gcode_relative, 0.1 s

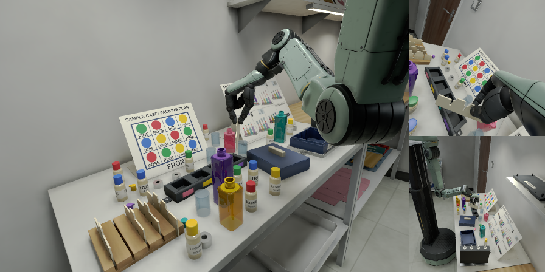R 506 16 183, 7 6 -100, 61 78 9, 0, tips 19 48 148, 22 65 150, 8 55 76, -14 52 67. Base. Camera -136 324 378, 91 -26 -33, -30 -95 -7

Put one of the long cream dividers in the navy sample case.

G91 G1 X3.1 Y-23.5 Z-0.2 A-0.2 B0.1 C-2.1 S0.0
